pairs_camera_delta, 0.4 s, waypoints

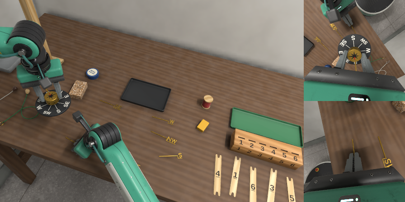R -262 151 835, -61 22 76, 47 -68 57, 3. L -313 -18 723, -7 62 78, -94 23 -27, 40. Camera 782, 7 -62 -78

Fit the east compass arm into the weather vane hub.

R: position x=+6 y=-22 z=-14 rotation rx=+2.6 ry=-1.5 rz=-1.7 grip=+1 | L: position x=+0 y=-1 z=-1 grip=-40
